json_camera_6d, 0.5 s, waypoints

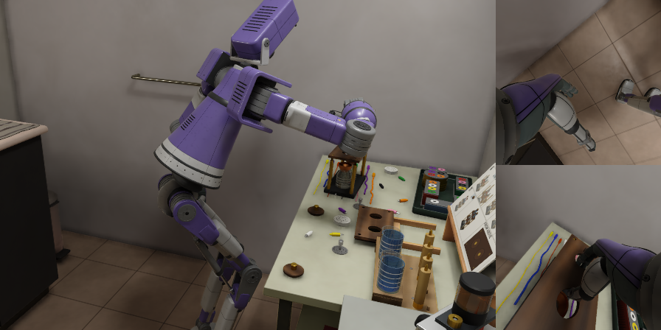R 413 -65 1825, -3 93 37, 42 -32 85, 48, tips 15 14 124, 23 77 125, 7 78 125, -10 42 57. L -248 239 2162, -28 82 -50, -4 -53 -85, 96, tips 15 12 123, 21 -106 124, 4 -106 125, -13 -107 122. Base. Camera 1512, 5 -93 -37
{"right": {"position": [0.413, -0.065, 1.825], "rotation": [-0.909, -0.180, 0.377, 0.416, -0.321, 0.851], "gripper": 0.048, "thumb": [0.015, 0.014, 0.124], "index": [0.023, 0.077, 0.125], "middle": [0.007, 0.078, 0.125], "ring": [-0.010, 0.042, 0.057]}, "left": {"position": [-0.248, 0.239, 2.162], "rotation": [0.960, 0.219, -0.176, -0.036, -0.527, -0.849], "gripper": 0.096, "thumb": [0.015, 0.012, 0.123], "index": [0.021, -0.106, 0.124], "middle": [0.004, -0.106, 0.125], "ring": [-0.013, -0.107, 0.122]}, "base": [0.000, 0.000, 0.000]}

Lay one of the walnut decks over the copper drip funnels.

{"right": {"position": [0.412, -0.053, 1.829], "rotation": [-0.909, -0.180, 0.377, 0.417, -0.322, 0.850], "gripper": 0.034, "thumb": [0.017, 0.044, 0.117], "index": [0.022, 0.061, 0.122], "middle": [0.006, 0.063, 0.121], "ring": [-0.010, 0.042, 0.056]}, "left": {"position": [-0.248, 0.239, 2.162], "rotation": [0.960, 0.219, -0.176, -0.036, -0.527, -0.849], "gripper": 0.096, "thumb": [0.015, 0.012, 0.123], "index": [0.021, -0.106, 0.124], "middle": [0.004, -0.106, 0.125], "ring": [-0.013, -0.107, 0.122]}, "base": [0.000, 0.000, -0.001]}
